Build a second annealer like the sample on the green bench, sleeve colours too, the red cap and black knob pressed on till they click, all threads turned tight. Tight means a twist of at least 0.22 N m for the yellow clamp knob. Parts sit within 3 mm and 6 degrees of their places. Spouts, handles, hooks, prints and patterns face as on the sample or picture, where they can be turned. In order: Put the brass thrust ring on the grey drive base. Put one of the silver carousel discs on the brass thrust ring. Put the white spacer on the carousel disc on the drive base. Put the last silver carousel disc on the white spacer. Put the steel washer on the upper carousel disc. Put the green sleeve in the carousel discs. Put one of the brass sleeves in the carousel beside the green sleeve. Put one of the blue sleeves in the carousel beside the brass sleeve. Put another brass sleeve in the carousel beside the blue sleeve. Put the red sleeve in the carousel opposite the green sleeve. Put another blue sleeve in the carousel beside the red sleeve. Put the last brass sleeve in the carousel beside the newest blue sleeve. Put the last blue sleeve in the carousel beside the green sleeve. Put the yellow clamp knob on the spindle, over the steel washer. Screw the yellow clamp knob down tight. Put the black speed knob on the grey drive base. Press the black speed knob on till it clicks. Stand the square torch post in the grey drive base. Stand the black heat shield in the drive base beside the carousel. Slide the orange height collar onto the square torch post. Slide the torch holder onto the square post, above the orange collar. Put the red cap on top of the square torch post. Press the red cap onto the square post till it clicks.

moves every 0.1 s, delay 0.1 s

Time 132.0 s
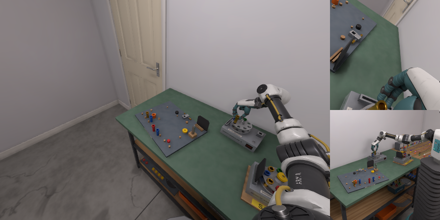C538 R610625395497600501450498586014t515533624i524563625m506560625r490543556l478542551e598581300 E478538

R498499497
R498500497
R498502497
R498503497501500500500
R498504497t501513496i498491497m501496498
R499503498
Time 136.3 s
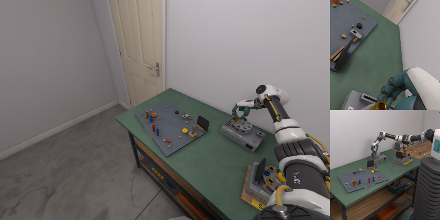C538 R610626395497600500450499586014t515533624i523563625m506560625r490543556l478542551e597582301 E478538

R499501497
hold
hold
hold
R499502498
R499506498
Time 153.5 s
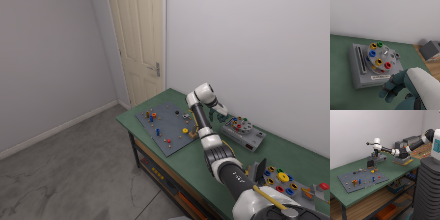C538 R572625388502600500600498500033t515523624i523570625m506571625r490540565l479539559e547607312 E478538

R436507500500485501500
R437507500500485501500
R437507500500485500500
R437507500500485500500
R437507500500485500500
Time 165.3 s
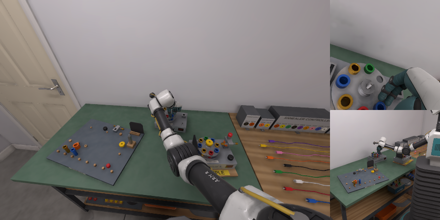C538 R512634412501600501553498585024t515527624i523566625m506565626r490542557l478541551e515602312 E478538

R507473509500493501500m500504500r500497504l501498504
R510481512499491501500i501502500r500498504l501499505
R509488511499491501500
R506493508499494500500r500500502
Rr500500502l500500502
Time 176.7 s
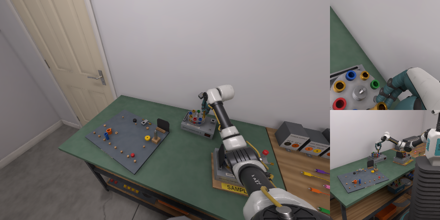C538 R564626408497600499495501600014t515530624i524559625m506559625r490543556l478542551e568603308 E478538

hold
hold
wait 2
R499498499
R498498499
hold
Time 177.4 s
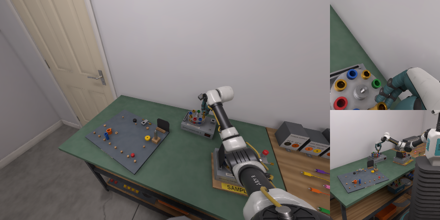C538 R564628408497600499495501600014t515530624i524559625m506559625r490543556l478542551e568604308 E478538

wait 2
Ri498492497m500495498
hold
R499502498
R499506498
R500510498
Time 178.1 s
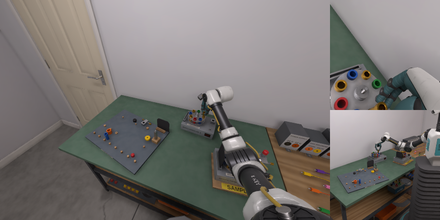C538 R564628408497600499495501600014t515530624i524559625m506560625r490543556l478542551e567604308 E478538

R500511498
R500510499
R499509499
R499506499
R499505498
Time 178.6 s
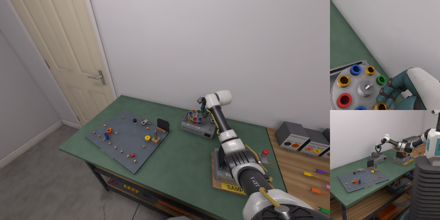C538 R564633408497600499495501600014t515530624i524559625m506560625r490543556l478542551e567606307 E478538

hold
R500500498
hold
hold
Rt501507498i499496499m500497499
R499498499500499500500t500501500i500499500m500499500
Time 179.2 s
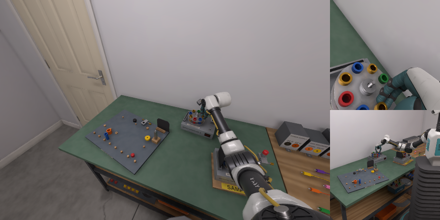C538 R564635408497600499495501600014t515530624i524560625m506560625r490543556l478542551e567606306 E478538

Rt500498500i500502500m500502500
R499497499t500496500i500504500m500504500
R500492498t500495500i500508500m500509500r500499502l500499502
R498484498500501500500t500499500i500503500m500504500l500499504
R493473493501502500500t500496500i500507500m500507500r500498506l500499503
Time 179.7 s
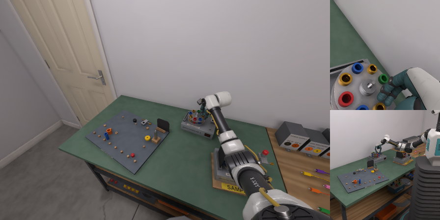C538 R564634408497600499494501600026t515525624i524566626m506566626r490542557l478541552e567606307 E478538

R483468487501503500500t500498500r500500504l501498503
R471477477500503499500i499504500r500499503l501498503
R459491469500504499500r500500502l501499503
R452503464500505498500r500500502
R451506463500506498500r500500502l501500502
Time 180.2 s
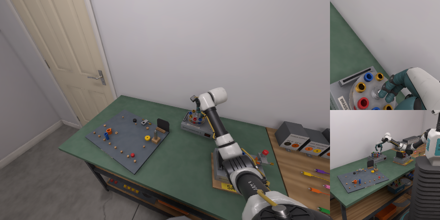C538 R552626400498600500500500600033t514523624i523571626m506571626r490541563l479539557e565609304 E478538

R454507465499505499500r500500502l500500502
R460506469499505499500r500500502
R470504477
R480502485500502499500r500499501
R490500492
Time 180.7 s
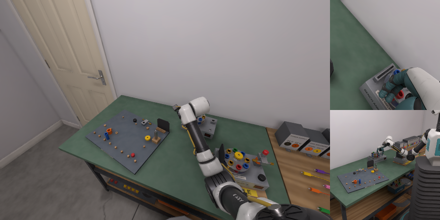C538 R534629386500600500507500600033t514523624i523571626m506571626r490541565l478539560e549621296 E478538

R496499496
hold
hold
B501500503
B503501512
B505503525
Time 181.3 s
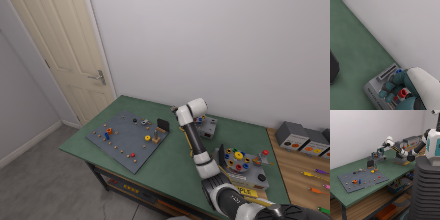C538 R533629385500600500508500600033t514523624i523571626m506571626r490540566l478539560e546623295 E478538

B508505539
B511507550
B514508562
B515509569
B516510575
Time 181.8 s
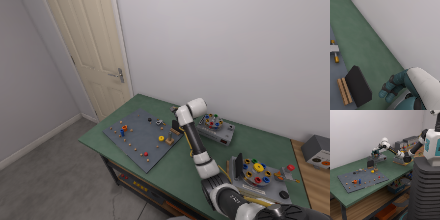C538 R532629385500600500508500600033t514523624i523571626m506571626r490540566l478539560e545623295 E478538

B517511580
B517511581
B517510579
B516510575
B515509570
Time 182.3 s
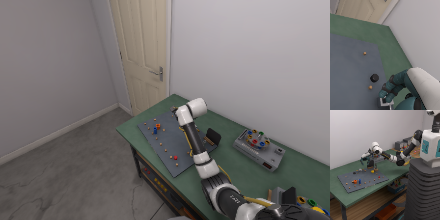C538 R532629385500600500508500600033t514523624i523571626m506571626r490540566l478539560e546623294 E478538

B513508561
B511506551
B509505539
B506503526
B503502513
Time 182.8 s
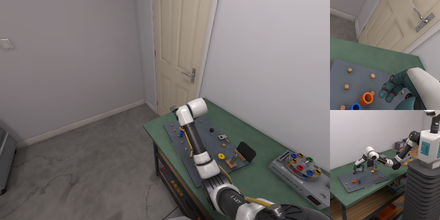C538 R533629385500600500508500600033t514523624i523571626m506571626r490540566l478539560e546623294 E478538

hold
hold
hold
hold
hold
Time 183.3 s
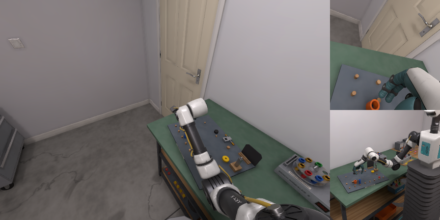C538 R533629385500600500508500600033t514523624i523571626m506571626r490540566l478539560e546623295 E478538

R499503499
R500508498
R500515497
R500519497
R499522498
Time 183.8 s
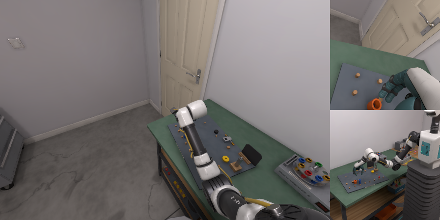C538 R533632385500600500508500600033t514523624i523571626m506571626r490540566l478539560e546623293 E478538

R499522499
R499522499
R500521499
R500518498
R500513499
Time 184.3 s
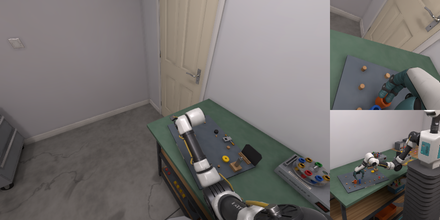C538 R533643385500600500508500600033t514523624i523571626m506571626r490540566l478539560e547626288 E478538

R499507499
hold
hold
hold
Rt501505500i500494500m500494500
hold
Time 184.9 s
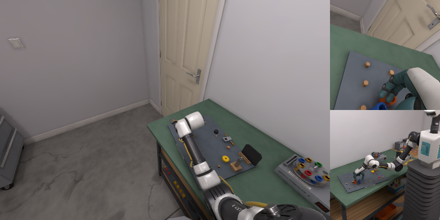C538 R533648385500600500508500600033t514523624i523571626m506571626r490540566l478539560e546627287 E478538

Rt500505500i500494500m500494500
Rt500504500i500494500m500494500
Rt500504500i500494500m500494500
Rt500504500i500494500m500494500
R500498499t500501499i500498499m500499499
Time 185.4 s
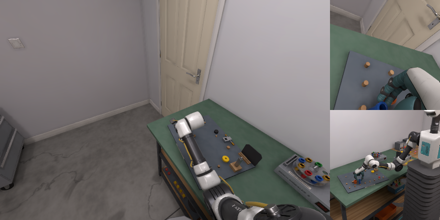C538 R533648385500600500508500600019t515529624i523562626m506563626r490540566l478539560e546627287 E478538

Rt501507498i500497498m500497498r500500499l501501499
Rt501513496i499495498m500495497r500500497l501501497
Rt501516496i499493498m500494497
Rt501514496r500500497l501500497
Rm499493497r500500497l500500498
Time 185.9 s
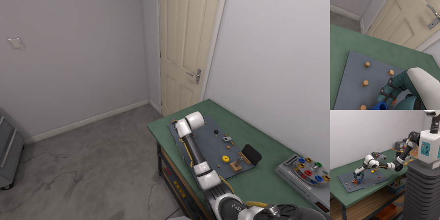C538 R533648385500600500508500600015t515531624i524560625m507561625r490540564l479540558e547627287 E478538

R499496499l500500498
R499491499r500500497l500500498
R501483499500501500500
R509472500500504500500r500501497l500501498
R521465502500507500500
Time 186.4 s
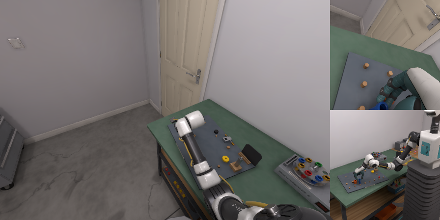C538 R533645385500600500508500600014t515531624i524560625m506561625r490540560l479540554e547626288 E478538

R538467506500513500500
R551476508500517500500r500501498l500501498
R559481509500520500500
R560482508500520500500
R559481508500520499500r499502499
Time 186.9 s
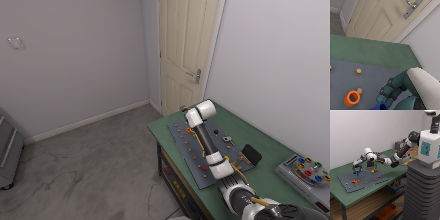C538 R548634387500600500525500597014t515531624i524560625m506561625r490541557l478541552e560620294 E478538

R559481509500520499500
R559482509500520499500
R560482509500520500500
R559482508500520500500
R558482508500520499500
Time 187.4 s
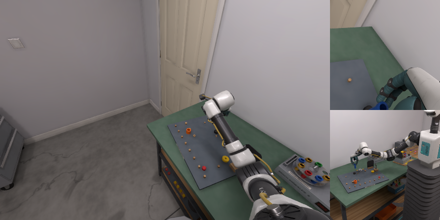C538 R576626392500600499555500583014t515531624i524560625m506561625r490543556l478542551e576609298 E478538

R555483508500519499500
R550484507501517499500
R538487505501513499500
R525491502500509499500
R511494501
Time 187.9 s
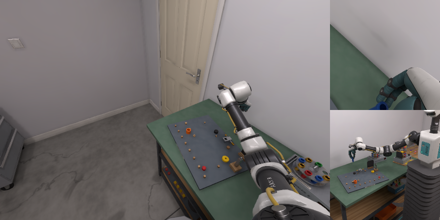C538 R604619396500600500579500561014t515531624i524560625m506561625r490543556l478542551e581598304 E478538

hold
R499498499
hold
Ri498492497
hold
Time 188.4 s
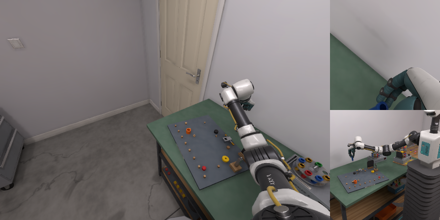C538 R607618396500600499581500558014t515531624i524560625m506561625r490543556l478542551e581597306 E478538

B500500499
B500500492
B500500480
B499500464
B499500450
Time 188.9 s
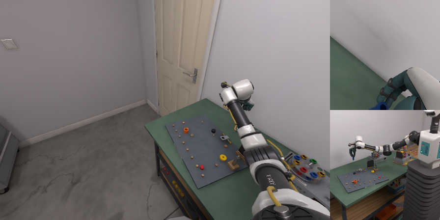C538 R607618396501600499581500558014t515531624i524559625m506560625r490543556l478542551e580597307 E478538

B499500439
B499500430
B499500424
B499500422
B499500424
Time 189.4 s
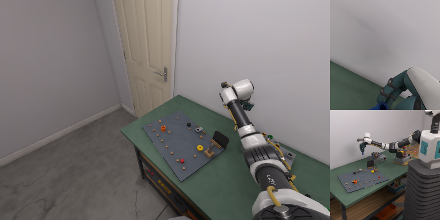C538 R607618396500600499581500558014t515531624i524559625m506560625r490543556l478542551e578597308 E478538

B499500428
B499500436
B499500447
B499500462
B500500476
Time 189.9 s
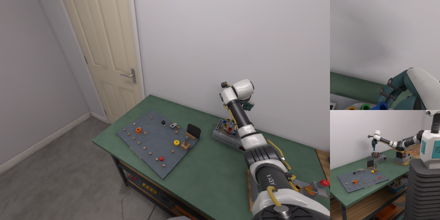C538 R607618396500600499581500558014t515531624i524559625m506560625r490543556l478542551e579597307 E478538

hold
hold
hold
hold
Rt500514496i499493498m500494498
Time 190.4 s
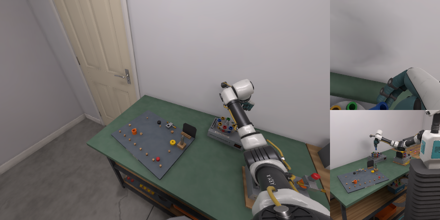C538 R607618396500600499581500558014t515531624i524559625m506560625r490543556l478542551e581597306 E478538

hold
hold
R499503498
R498508498
R498515498501500501500
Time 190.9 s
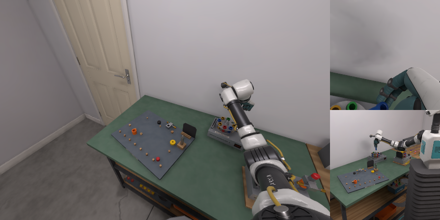C538 R607619396501600499581500558014t514531624i524559625m506561626r490543556l478542551e581597306 E478538

R498517498
R499515498
R499511498
R500507498
R499506498
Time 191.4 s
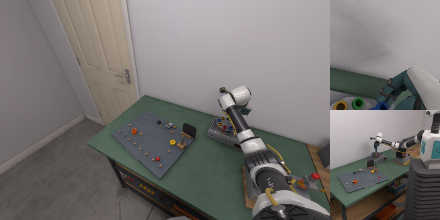C538 R607626396500600500581500558014t514531624i524559625m506561626r490543556l478542551e581600303 E478538

Rt502513496
hold
hold
R499502499
R499506499
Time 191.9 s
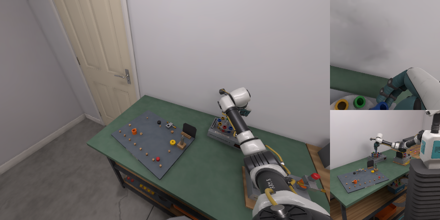C538 R607628396500600500581500558014t514531624i524560625m506561626r490543556l478542551e581601303 E478538

R499510499
R499511499
R499510498
R499509498
R499507499
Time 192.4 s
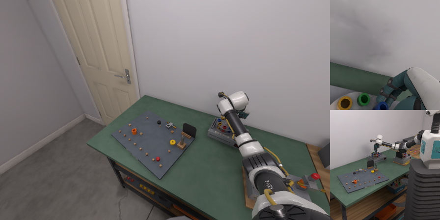C538 R607633396500600500581500558014t514531624i524560625m506561626r490543556l478542551e580602302 E478538

R499506499
hold
R499500499
hold
Rt503513496i498492497m500493497
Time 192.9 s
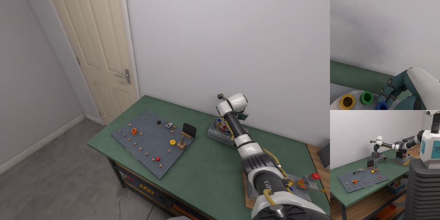C538 R607636396500600500581500558014t514531624i524560625m506561626r490543556l478542551e579603302 E478538

hold
Rt501507499i499496499m500496499
R499498498500499500500t499500500i501500500m500500501
Rt499498500i500502500m500503500
Rt500496500i500504500m500504500
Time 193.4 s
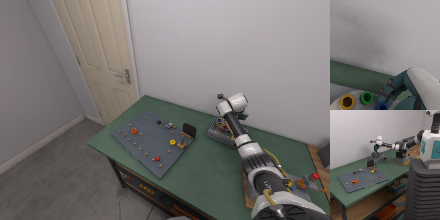C538 R607636396500600500581500559016t515530624i524561626m506561626r490543556l478542551e579603302 E478538

R499494499t500495500i500507500m500507500r500499502l500499501
R499488499500501500500t500494500i500507500m500506500r501497503l501497503
R496476498500500500500t500490500i500511500m500510500r500498506l501498505
R490463496500497500500t500494500r500499504
R476461493500492500500
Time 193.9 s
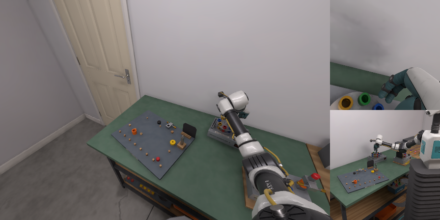C538 R606631396500600500581500559037t514521624i524572626m506572626r490540560l479539555e580602302 E478538

R460471489500485500500r500500502l500500502
R447487485500481500500r500500502
R442498484500478500500t501500500r500500502
R440503484500478500500r500500502l501500502
R440505484500478500500r500500502
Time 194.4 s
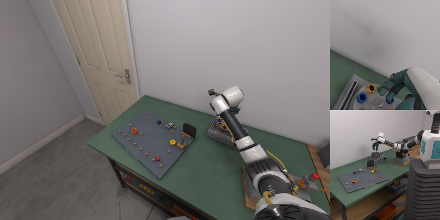C538 R586622391500600500563500578041t515519624i524575625m506575626r490540563l478539557e582604298 E478538

R440505484500478500500r500500502
R441505484500478501500l500500501
R441505484499479501500r500500501
R441505484499479500500
R440505485500478500500
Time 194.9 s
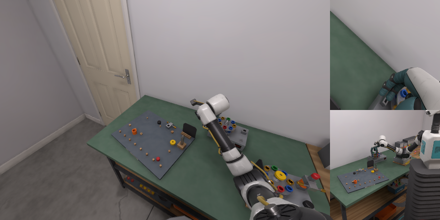C538 R558625384500600500532500595041t515519624i524575625m506575626r490540566l478539559e573615293 E478538

R440505485500478500500
R441504485500478500500
R441504484500478500500
R442507484500479501500
R443513484500479501500
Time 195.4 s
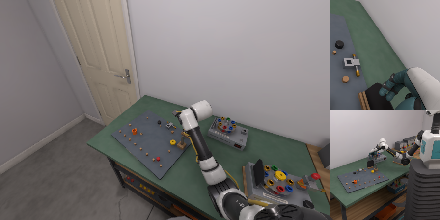C538 R530628377501600500496500600041t515519624i524575625m506575626r490540566l478539559e551624290 E478538

R451523487500482500500
R463535490500486500500
R478538493500492500500
R490530496
R497517498
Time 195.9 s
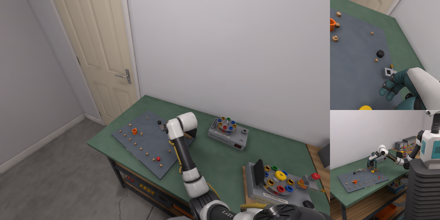C538 R513642373500600500473500596041t515519624i524575625m506575626r490540566l478539559e535629282 E478538

R499507499
hold
hold
R500503499
R500510499
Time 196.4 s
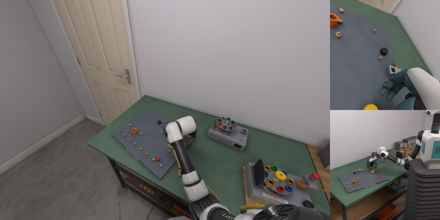C538 R512645373500600500473500596041t515519624i524575625m506575626r490540566l478539559e534630280 E478538

R500518499
R500521499
R499519499
R499515499
R499508499
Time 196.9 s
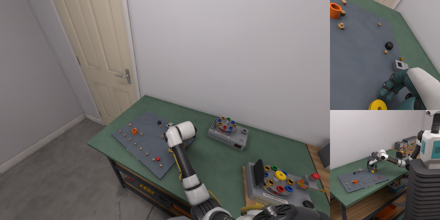C538 R512654373500600500473500596041t515519624i524575625m506575626r490540566l478539559e535631277 E478538

hold
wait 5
R500499500
hold
hold
hold
